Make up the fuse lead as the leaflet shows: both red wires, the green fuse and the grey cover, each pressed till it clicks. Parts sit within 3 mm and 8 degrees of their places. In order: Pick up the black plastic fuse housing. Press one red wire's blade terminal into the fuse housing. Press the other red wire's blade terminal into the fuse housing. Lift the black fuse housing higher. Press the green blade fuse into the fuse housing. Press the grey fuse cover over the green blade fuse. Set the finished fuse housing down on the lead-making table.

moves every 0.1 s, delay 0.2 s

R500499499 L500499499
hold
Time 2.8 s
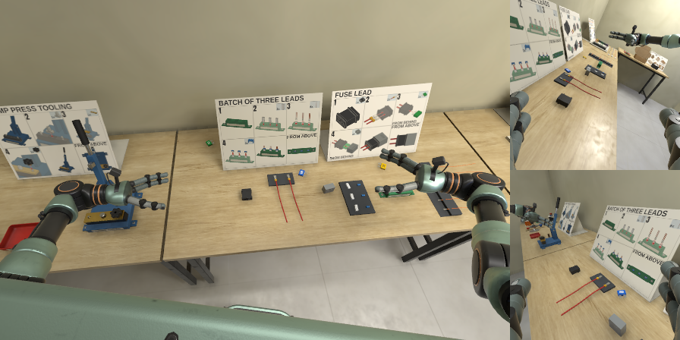C555 R593647346410520539541505591126t500425646i512574647m488574647e602604264 L424658335596520519525462411126t500575645i512426647m488426647e389614254

hold
hold
R499498498
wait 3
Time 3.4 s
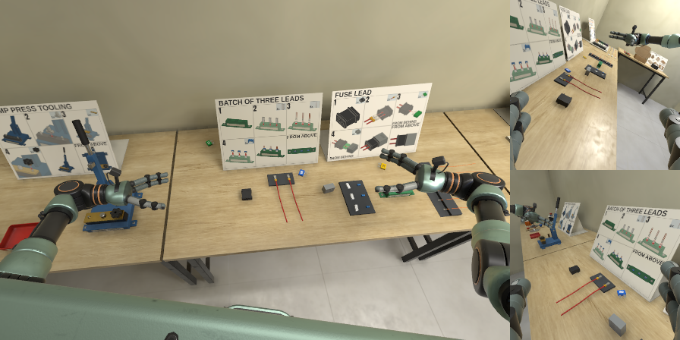C555 R593647346410520539541505591126t500425646i512574647m488574647e602604264 L424658335596520519525462411126t500575645i512426647m488426647e389614254

hold
Rt500501500i500499500m500499500 Lt500499500i500501500m500501500
R499499499498499499500t500509500i500491500m500491500 L501498499500499501500t500491500i500509500m500509500
R497500500495498498500t500512500i500488500m500488500 L502498499499498502500t500488500i500512500m500512500
R495500502490496496500t500511500i500489500m500489500 L504497499498497505500t500489500i500511500m500511500
R492501503485495494500t500508499i500490499m500490499 L507495499497495508500t500492500i500511500m500511500
R488501505480494491500t500506500i500489500m500489500 L510494499496492511500t500493500i500511500m500511500
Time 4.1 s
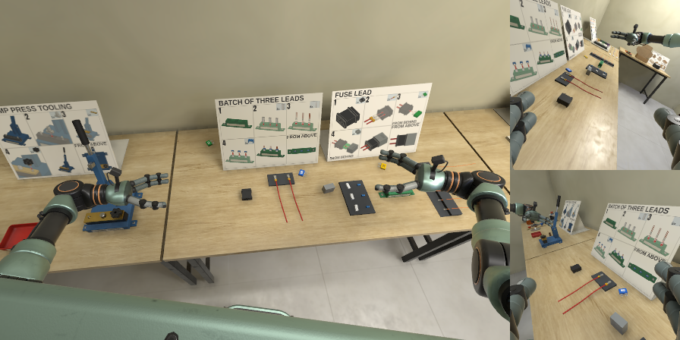C555 R592648346410523537540508591115t500433646i512565647m488565647e602604265 L424658335596521520527462412116t500567646i512434647m488434647e388614252

R484503506475494487500t500506500i500489500m500489500 L513492499494489514500t500494500i500511500m500511500
R483503507473497482500t500506500i500488500m500488500 L515490500493487516500t500494500i500511500m500511500
R481503507473501479500t500507500i500489500m500489500 L518489500493486518500t500494499i500511496m500511496
R481504507476505477500t500508500i500489500m500489500 L519489500493486518500t500493499i500511492m500511492
R481504507479509476500t500508500i500495500m500495500 L519489500493487518500t500492500i500513486m500513486
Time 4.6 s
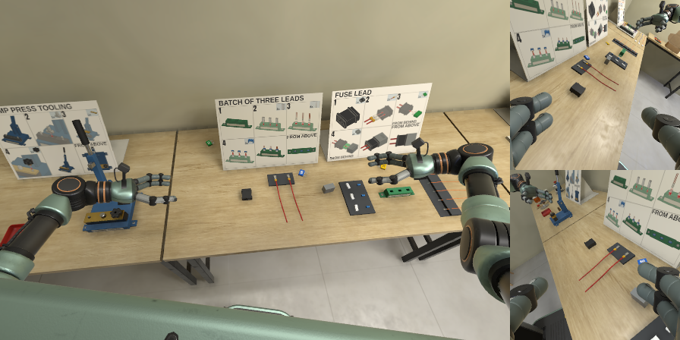C555 R586650349414549516536534587088t500444646i512549647m488549647e597601273 L430656335585543531548462421088t500556646i512450647m488450647e379607241

R481505507483514475500t500509500i500495500m500495500 L518490500493487517500t500491497i500512487m500512487
R481505506486517476500t500509500i500496500m500496500 L517491501493488516500t500491494i500511492m500511492
R480505505490521477500t500509500 L517491501493487516500t500491490i500510497m500510497
R480505505494524477500t500502500i500496500m500496500 L517491502493487517500t500487487i500511499m500511499
R481506505498527478500t500511498i500488498m500488498 L516491502494487517500t500489490i500511500m500511500
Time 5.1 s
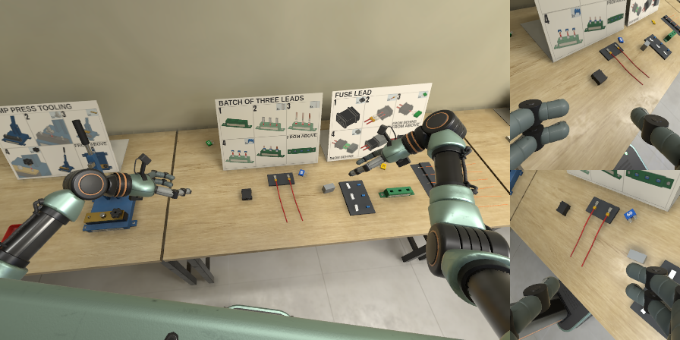C555 R577654353445583506567540563065t500456646i512539647m488539647e586608273 L439652336559570540574473439056t500543643i512470632m488470632e378606237

R483506505501528481500t500504499i500497499m500497499 L514491502494488516500t500492494i500505500m500505500
R484506504503528484500t500501500i500502500m500502500 L513492501494490514500t500495498i500504500m500504500
R486505503505526487500 L512494501495491513500t500495500
R488503503506523490500 L510495500496493511500t500494500
R491502501505518492500 L508496499497494508500t500492500
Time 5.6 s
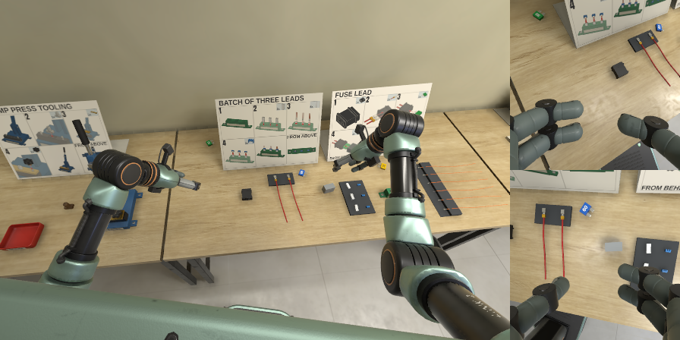C555 R569657356483597519597513522050t500465645i512532646m488532646e568618268 L446648337529586541591490459029t500528629i512482631m488482631e406626242

R494501500504512495500 L506497499497496506500i500501500m500501500
R496501500502507497500 L503498499t500495500
Lt500499499i500502499m500502499
L500499499500500501500t500496498i500504498m500504498
Lt500499499i500501499m500501499
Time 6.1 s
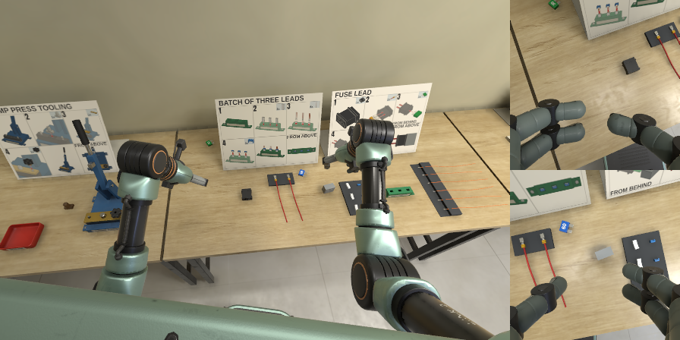C555 R565659358502596529600500494056t500463646i512535646m488535646e556622264 L449647338514591538595499468018t500519630i512484631m488484631e429631246

Lt500499501i500499501m500499501
Li500498501m500498501
hold
hold
R500498498
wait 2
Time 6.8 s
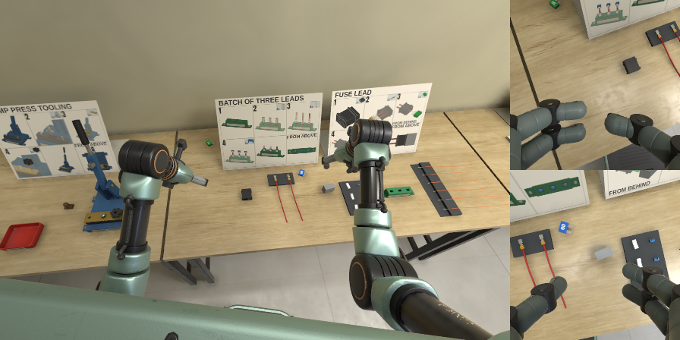C555 R565659358502596529600500493056t500463646i512535646m488535646e555622264 L449647338513592538595500468016t500517630i512484630m488484630e430631246

hold
B499503502
B496513507
B491527513
B486540520
B481551526
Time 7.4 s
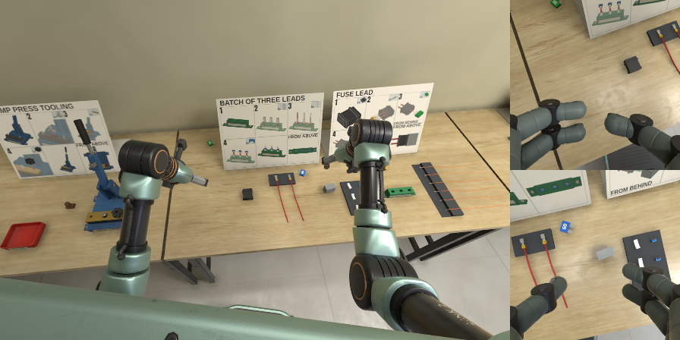C556 R564659357502596529600500493056t500463646i512535646m488535646e554622264 L448646337512592538595501468016t500517630i512484631m488484631e428631246

B479558530
B478560531
B479557530
L505498500 B480553528
B484545524
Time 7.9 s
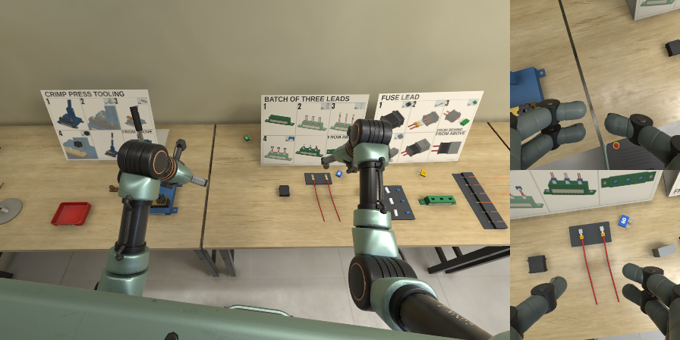C555 R565658357502596529600500493056t500463646i512535646m488535646e557622264 L449647337513591538595500468016t500517630i512484631m488484631e431631246

B489533517
B494519510
hold
hold
hold
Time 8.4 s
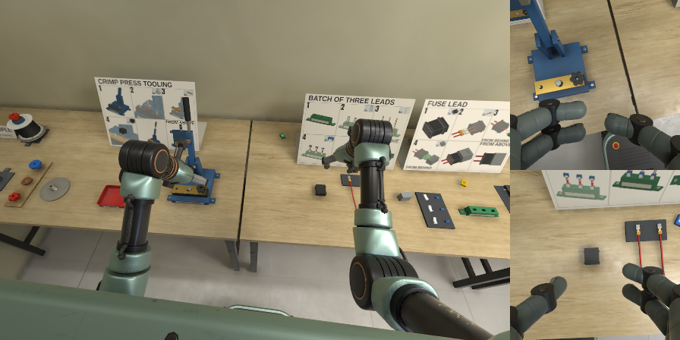C555 R566658358503596529600499493056t500463646i512535646m488535646e558622264 L450647338514591538595499468016t500517630i512484631m488484631e433631247

hold
hold
hold
hold
hold
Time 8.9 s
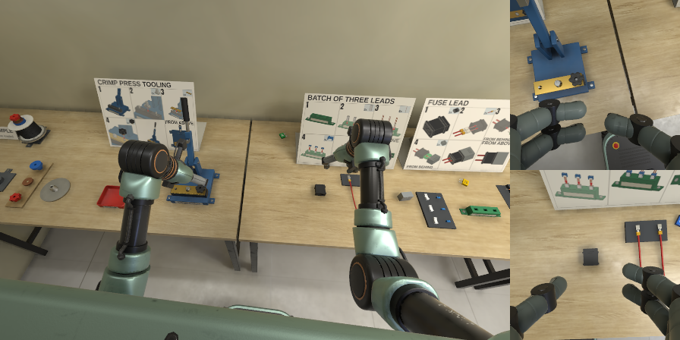C555 R564659357502596529600500493056t500463646i512535646m488535646e555622264 L449646338513592538595500468016t500517630i512484631m488484631e429631246

hold
hold
hold
R499502498e500503501 L499502498e500503501
R499509498e500509501 L499509498e500510501
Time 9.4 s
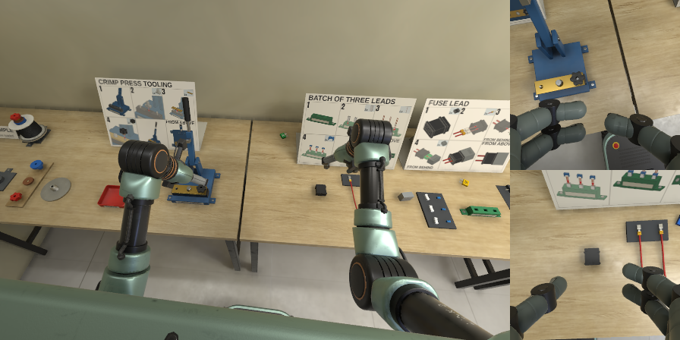C555 R564659358502596529600500493056t500463646i512535646m488535646e555622264 L449646338513592538595500468016t500517630i512484631m488484631e430631246

R500516499e500517501 L500517499e500517501
R500523500e500521501 L500523500e501522500
R501528500e500523500 L501528500e501523498
R500525499e500522500 L500525499e501522499
R500522498e500522500 L500522498e500522500
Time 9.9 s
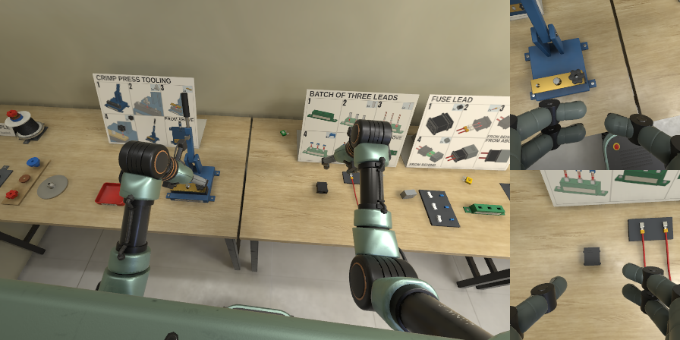C555 R565659358502596529600500493056t500463646i512535646m488535646e555622264 L449647338513592538595500468016t500517630i512484631m488484631e430631246

R500518499e500521501 L500518498e500521502
R500521499e500521501 L500521499e500522501
R500521499e500521501 L500522499e500522501
R500521499e500521501 L500521499e500522501
R500519499e500521501 L500519499e500522502
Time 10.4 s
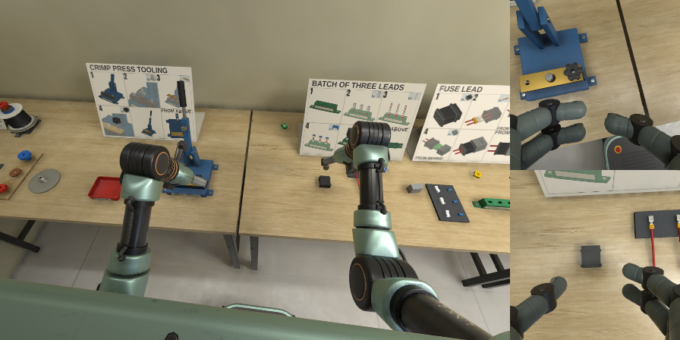C555 R565660358502596529600500493056t500463646i512535646m488535646e555622264 L449648338513591538595500468016t500517630i512484631m488484631e430631246

R500518499e500521502 L500518499e500522503
R500515499e500521502 L500515499e500522504
R500509499e500514502 L500509499e500515504
hold
hold
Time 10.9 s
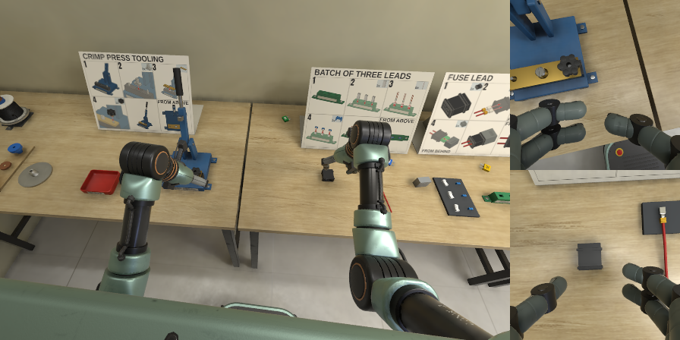C555 R565659358502596529600500493056t500463646i512535646m488535646e555622264 L449647338513592538595500468016t500517630i512484631m488484631e430631246

hold
hold
hold
R500504501
R499509503
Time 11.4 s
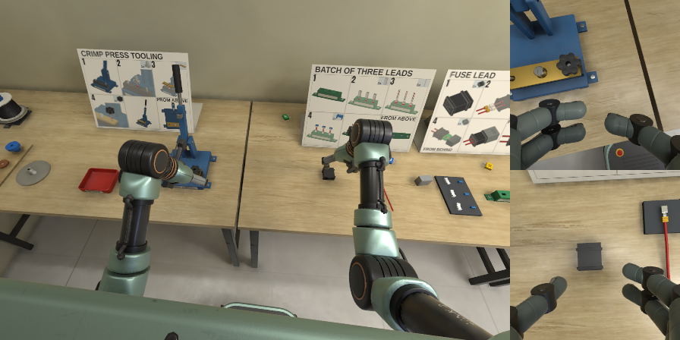C555 R565658358502596529600500493056t500463646i512535646m488535646e555622264 L449646338513592538595500468016t500517630i512484631m488484631e430631247

R498518506
R497526509
R497529511
R498527510
R499523508
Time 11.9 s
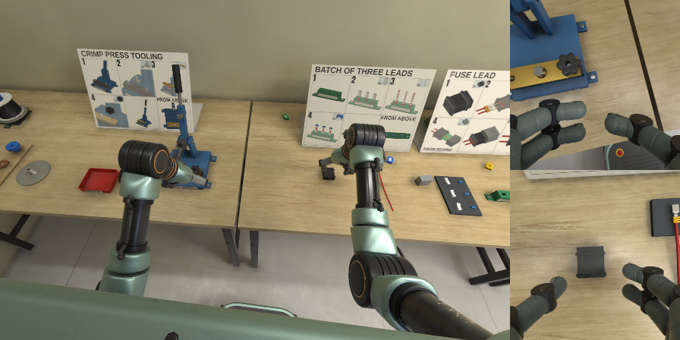C555 R564666360502596528600500493056t500463646i512535646m488535646e555621265 L449646338513592538595500468016t500517630i512484631m488484631e430631247

R499518505
R500511503
R500506501
R500502500
L500499499
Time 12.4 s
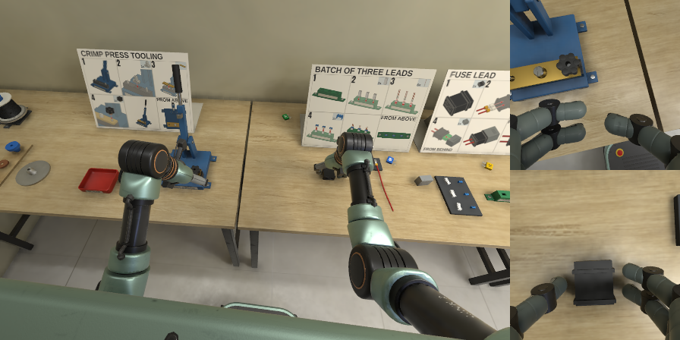C555 R563677364502596528600500493056t500463646i512535646m488535646e555619268 L449646338513592538595500468016t500517630i512484631m488484631e430631246

R500500499
Rm500501500
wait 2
Rt500508500i500492500m500492500
Rt500512500i500488500m500488500
Rt500512500i500488500
Rt500511500i500489500m500488500
Rt500505498i500496499m500497499
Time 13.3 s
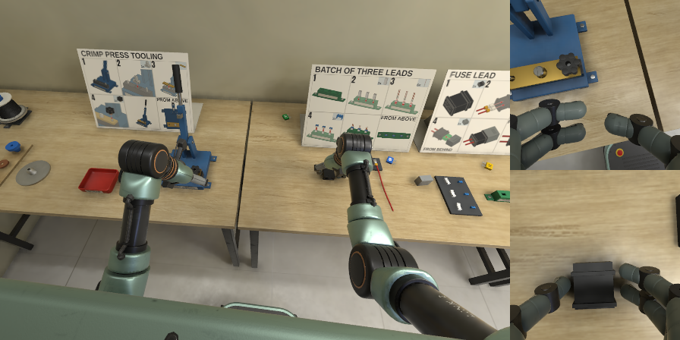C555 R563678365502596529600500493045t500469646i512530647m488531646e555619268 L449646338513592538595500468016t500517630i512484631m488484631e430631247

Rt500516494i500487496m500491497
Rt500527488i500479492m500483494
Rt500528487i500477491m500481493
Rt500524491i500479493m500483495
Rt500520493i500481494m500486496
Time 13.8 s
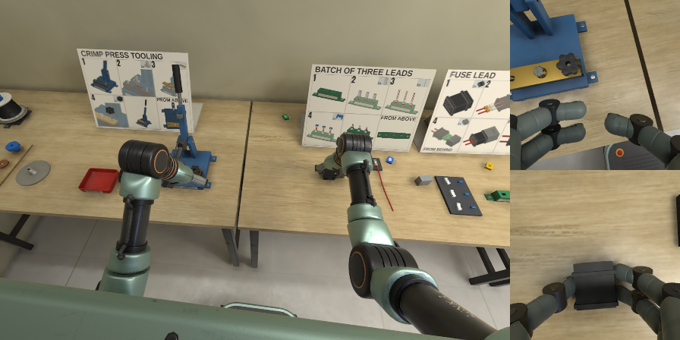C555 R563678365502596529600500493034t500475645i512526647m488525646e555619268 L449646338513592538595500468016t500517630i512484631m488484631e430631246

hold
hold
R500497498 L500501500
R500493497 L500502500
R498487495501500501500 L500502499
R496482493501500503500
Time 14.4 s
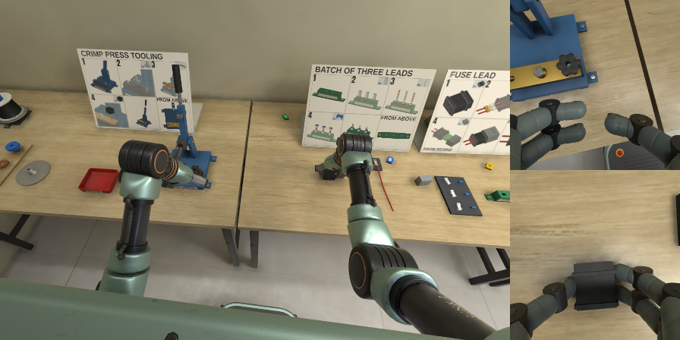C555 R563677364502596529600500493033t500475645i512526647m488525646e555619268 L449647338513592538595500468016t500517630i512484631m488484631e430631246

R490477489500500509500
R483475485500500515500
R476476481500500521500t500522492i500479493m500485496
R471476478500500525500t500525490i500477492m500483495
R467477477500499528500t500527489i500475491m500480494
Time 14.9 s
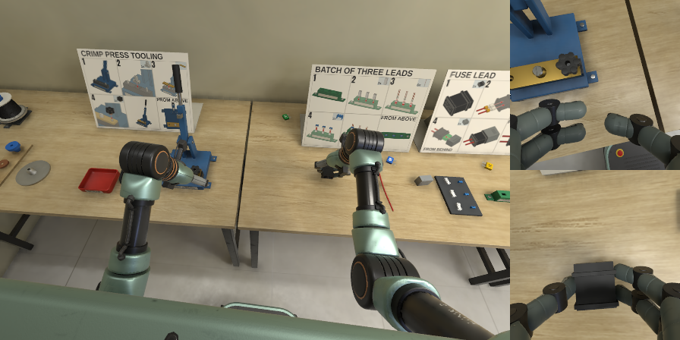C555 R557667359488595530599515493033t500475645i512526647m488525646e556622264 L449647338513592538595500468016t500517630i512484631m488484631e430631246

R465478477500499530500t500528487i500474490m500479493
R464479477501499531500t500528488
R464480477501499531500
R462480476500499532500
R462480477500499533500
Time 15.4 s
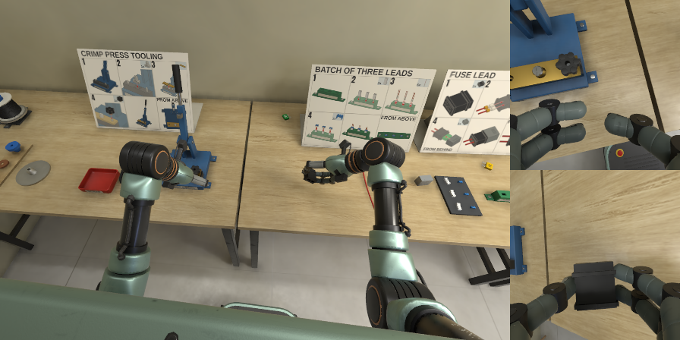C555 R539656348443577530579560495033t500475645i512526646m488524646e562626254 L449647338513592538595500468016t500517630i512484631m488484631e430631246

R462481477501499533500
R461481476501500533500
R463482478500500530500
R467484480500499527500
R474488484501499522500t500526489i500476491m500482494
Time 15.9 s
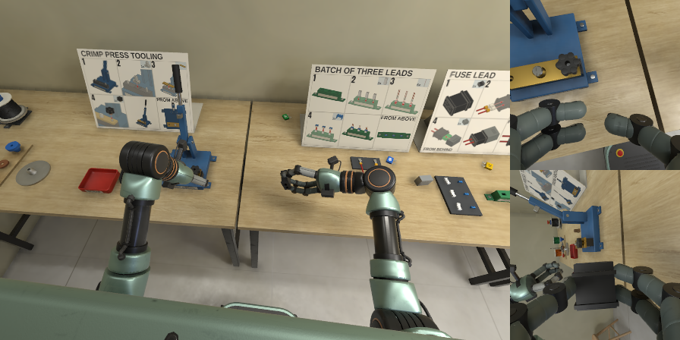C555 R518645336411534530535594495033t500475645i512526646m488524646e562630241 L449647338513592538595500468016t500517630i512484631m488484631e430631246

R479490487501500518500t500523491i500478492m500484495
R485493491500500512500t500520493i500481494m500486496
R491495494500500508500
R496497497
R499499498
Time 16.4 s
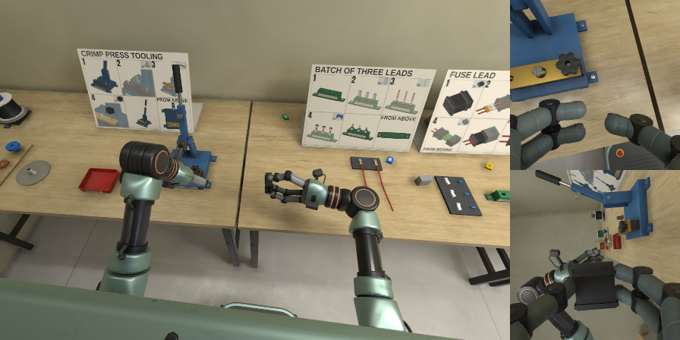C555 R507639330404505529503600496033t500475645i512526646m488525646e555632234 L449647338513592538595500468016t500517630i512484631m488484631e430631246

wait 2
B500500498
B502499491
B505498480
B507497468
B509497457
